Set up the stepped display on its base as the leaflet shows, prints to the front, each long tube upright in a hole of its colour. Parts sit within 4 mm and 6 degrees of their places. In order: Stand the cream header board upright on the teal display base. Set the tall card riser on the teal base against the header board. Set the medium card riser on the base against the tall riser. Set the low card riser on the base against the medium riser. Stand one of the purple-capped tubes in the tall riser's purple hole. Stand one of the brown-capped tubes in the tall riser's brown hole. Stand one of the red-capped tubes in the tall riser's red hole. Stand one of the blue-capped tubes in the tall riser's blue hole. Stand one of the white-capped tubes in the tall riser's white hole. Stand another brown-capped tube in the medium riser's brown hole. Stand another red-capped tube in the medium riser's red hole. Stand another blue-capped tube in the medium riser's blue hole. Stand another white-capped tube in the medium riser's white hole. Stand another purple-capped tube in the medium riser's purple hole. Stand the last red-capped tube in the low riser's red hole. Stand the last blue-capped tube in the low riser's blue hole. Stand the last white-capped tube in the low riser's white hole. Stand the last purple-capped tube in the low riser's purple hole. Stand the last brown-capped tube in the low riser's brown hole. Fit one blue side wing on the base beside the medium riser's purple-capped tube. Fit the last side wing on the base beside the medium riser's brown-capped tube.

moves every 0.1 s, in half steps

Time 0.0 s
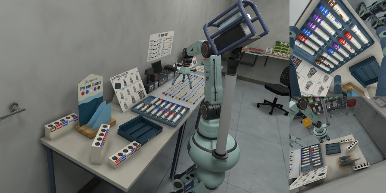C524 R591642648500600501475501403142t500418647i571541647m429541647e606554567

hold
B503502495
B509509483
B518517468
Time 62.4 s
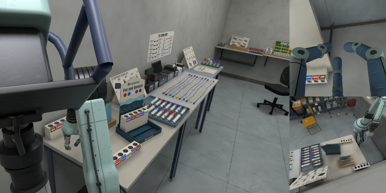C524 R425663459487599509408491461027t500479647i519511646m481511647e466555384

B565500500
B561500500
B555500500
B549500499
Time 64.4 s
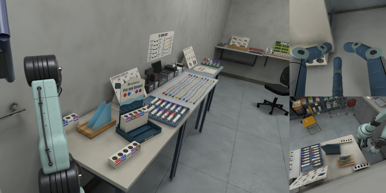C524 R388668498487599508409491460027t500479647i519511646m481511647e421561421

R510526595500498498500
R510526595
R510526595
R508524588
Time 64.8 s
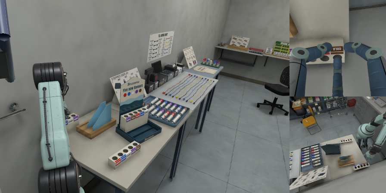C524 R390674519488599507409492459027t500479647i519511646m481511647e418572438

R505516555
R502506519
Rm501500500
hold
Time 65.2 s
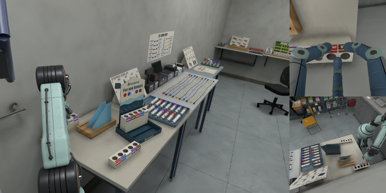C524 R390675524488599508409492459027t500479647i519511646m481511647e418576443

hold
hold
R499502512
R500506525500498500500
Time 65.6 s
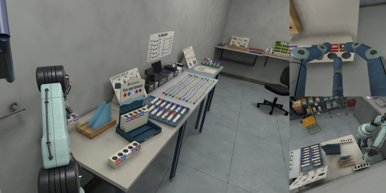C524 R390675525488599508409492459026t500479647i519511646m482510647e418577444

R503514546
R505518565
R504518567
R502516560500498500500
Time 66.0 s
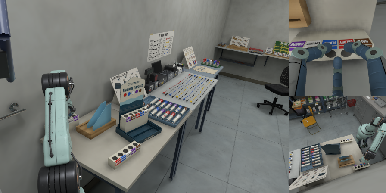C524 R390679539488599507409492458026t500479647i519511646m482510647e418587453

R500510543
R500506525
R502502511
hold
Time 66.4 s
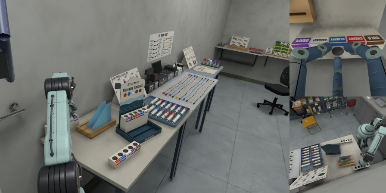C524 R390680543488599507410492458026t500479647i519511646m482510647e418594458

hold
hold
R500504500
R500510500
R500518500
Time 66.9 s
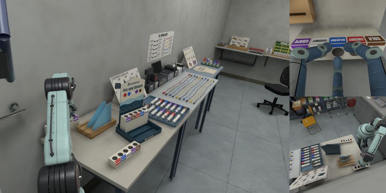C524 R390681543488599508410492458026t500479647i519511646m482510647e418594458

R500524500
R500528500
R500530500
R500526500
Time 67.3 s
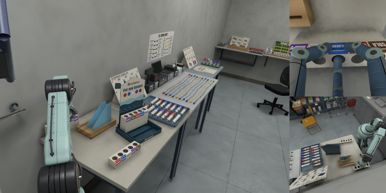C524 R390687543488599507410492458026t500479647i519511646m482510647e418596459

R500520500
R500514500
R500508500
R500504500
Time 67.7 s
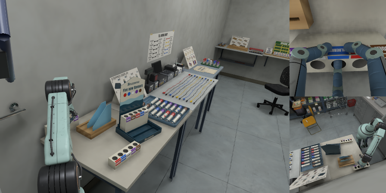C524 R390690543488599508410492458026t500479647i519511646m482510647e417597460

hold
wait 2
Rm508495500
hold
Rm508495500
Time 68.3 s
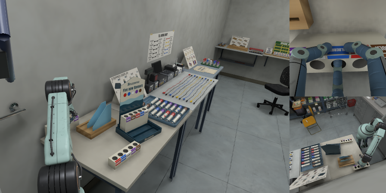C524 R390690543488599508410492458023t500479647i519510646m487507648e417597460

Rm510494498
Ri499500500m511494497
Rm512494496
Ri497501500m510494496
Rt500502499
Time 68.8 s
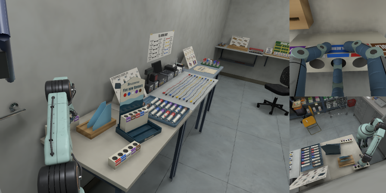C524 R390690543488599508410492458021t500478647i520509647m490505649e417597460

hold
hold
R500494500
R500482498
R504462501
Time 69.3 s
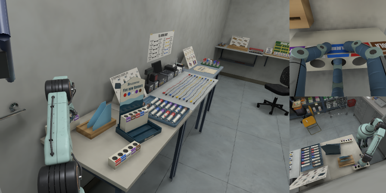C524 R391687543488599507410492458021t500478647i520509647m490506649e418597459

R512448503500498500500
R531442509500494500500
R552438517501490502500
R569438523501488502500
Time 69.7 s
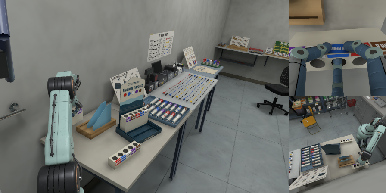C524 R399674546487599508412492453021t500478647i520509647m490506649e422593458

R580440525501486502500
R574448518500486502500
R560452508500488502500
R545460494500492502500
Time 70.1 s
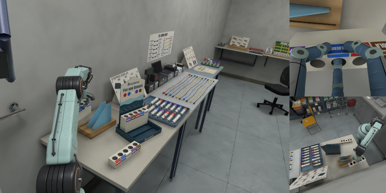C524 R414663549484599506417491445021t500478647i520509647m490506649e430591459

R531466481500494502500
R514474466
R499482452
R482490436500502500500
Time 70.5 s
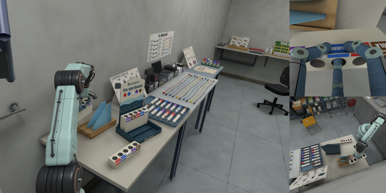C524 R416658541484598506418490443021t500478647i520509647m490506649e432583453

R467496424500504500500
R457500414500506500500
R452504410500506500500
R450506408500506500500
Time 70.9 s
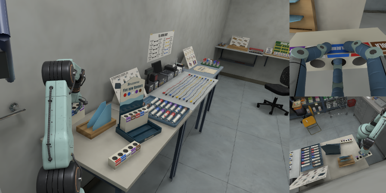C524 R407659522483598508416490447021t500478647i520509647m490506649e428569438

R450506408498508500500
R448506407498508500500
R448506407498506500500
R450506408498506500500
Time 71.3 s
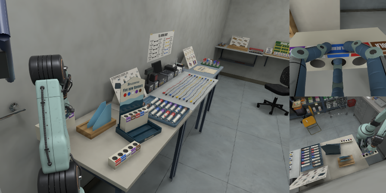C524 R396660501484598509413490452021t500478647i520509647m490506649e425560422

R450506408498508500500
R448506407498508501500
R449506405498506501500
R452506408498506500500
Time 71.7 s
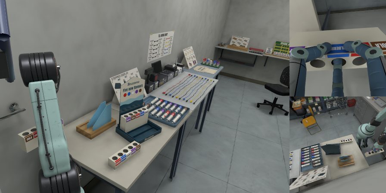C524 R385662480485598509410490457021t500478647i520509647m490506649e424555408

R450506408500508500500
R450506410500508500500
R450506410498506500500
R448506409498506501500
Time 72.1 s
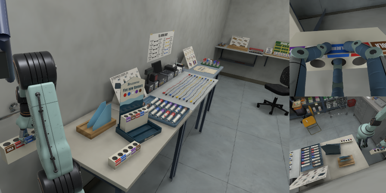C524 R374664460486598510408491462021t500478647i520509647m490506649e426552398

R448506409498508501500
R450508408498508500500
R448508407500506500500
R450506410500506502500
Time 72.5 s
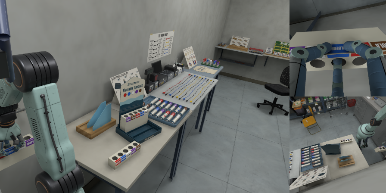C524 R364665439486598511406491467021t500478647i520509647m490506649e428551392

R448506407498508501500
R448506407498508501500
R450508410498506501500
R455506421498506500500
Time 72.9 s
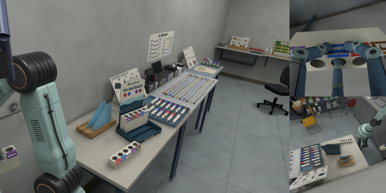C524 R353667419487598512404490473021t500478647i520509647m490506649e427551391

R461504433
R472504454498502501500
R484504472498502501500
R493500488
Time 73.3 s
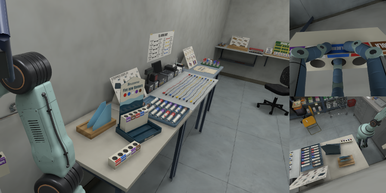C524 R348668409487598511404490475021t500478647i520509647m490506649e424552390

hold
hold
R500500500
B499500500
B494500500
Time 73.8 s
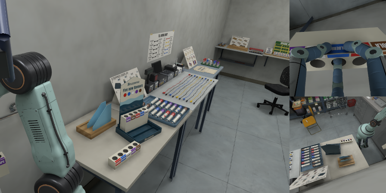C524 R348667409487599511404490475021t500478647i520509647m490506649e424552390

B486500500
B476499500
B467499500
B459499500
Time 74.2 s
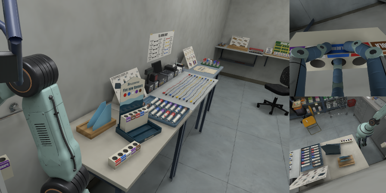C524 R356668405487599511404490475021t500478647i520509647m490506649e432552386

B452498500
B444498500
B439498500
B435498500
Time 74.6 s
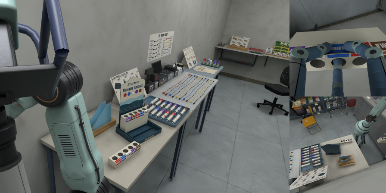C524 R378668394487599511404490475021t500478647i520509647m490506649e453552375

B433498500
B433498500
B434498500
B434498500
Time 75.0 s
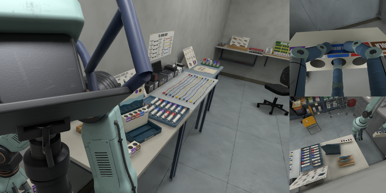C524 R404668381487599511404490475021t500478647i520509647m490506649e480552362

B438499500
B444499500
B450498500
B456498500
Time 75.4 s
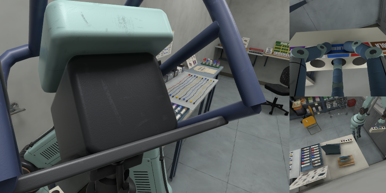C524 R427667369487598511404490475021t500478647i520509647m490506649e502552350

B464499500
B473499500
B482500500
B492500500
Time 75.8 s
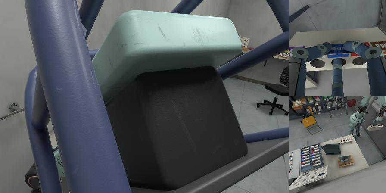C524 R439667363486598511404490475021t500478647i520509647m490506649e514552344

hold
B501498500
B500496500
B500494500
